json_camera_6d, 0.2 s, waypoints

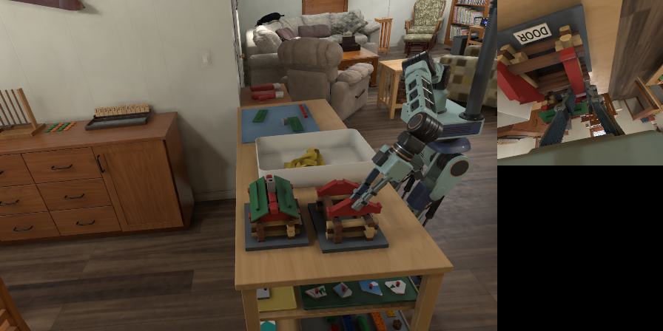R 333 108 988, -52 76 40, 3 48 -88, 22. Base. Camera 764, -9 -87 -49
{"arm": {"position": [0.333, 0.108, 0.988], "rotation": [0.854, 0.441, 0.276, 0.033, 0.483, -0.875], "gripper": 0.022}, "base": [0.000, 0.000, 0.000]}

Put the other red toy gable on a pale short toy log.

{"arm": {"position": [0.333, 0.119, 0.995], "rotation": [0.855, 0.440, 0.274, 0.034, 0.480, -0.877], "gripper": 0.000}, "base": [0.000, 0.000, 0.000]}
